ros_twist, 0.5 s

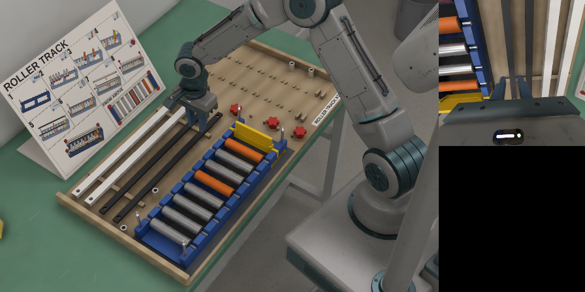R 581 111 898, 0 0 -100, 98 20 0, 26. Base. Camera -304 790 2088, 50 -42 -76, -68 -73 -4

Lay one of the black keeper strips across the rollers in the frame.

twist: {linear: {x: -0.031, y: 0.159, z: -0.051}, angular: {x: 0.00, y: 0.00, z: 0.00}}
gripper: {position: 0.026}
cmd_vel: {linear: {x: 0.000, y: 0.000}, angular: {z: 0.002}}
